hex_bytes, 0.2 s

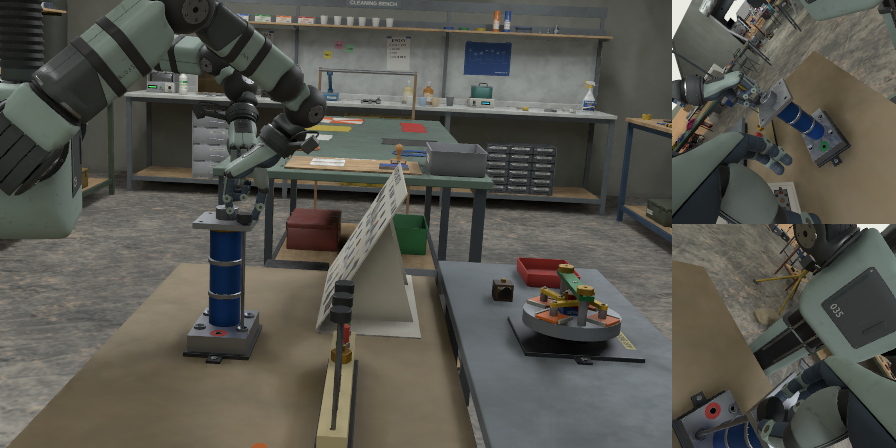R -139 264 1283, 0 100 0, -98 0 -19, 10, tips 13 23 104, 13 56 105, 6 36 60, -8 34 53. L -182 251 1542, 0 100 0, -21 0 98, 52, tips 12 -7 105, 20 -71 105, 5 -71 105, -9 -34 55. Base. Camera 502, 1 21 98, 100 -4 0

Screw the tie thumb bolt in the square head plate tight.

8097FE804809802CECFFF80480E7F78067F37F78018017E08007FF7ED7FD7FB8008008008005AD800800800800800800800800800800800800800800800
